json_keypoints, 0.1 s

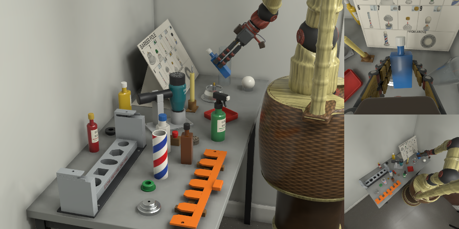R 477 -273 161, 63 21 -74, 30 -95 -1, 51. Camera -294 1675 874, 42 -81 -42, -89 -45 -2
{"arm": {"points": [400.5, -298.2, 250.3, 465.7, -239.0, 161.3, 487.3, -306.7, 160.6]}}

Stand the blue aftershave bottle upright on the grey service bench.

{"arm": {"points": [373.4, -305.6, 237.3, 443.0, -238.9, 159.5, 468.8, -294.9, 159.0]}}
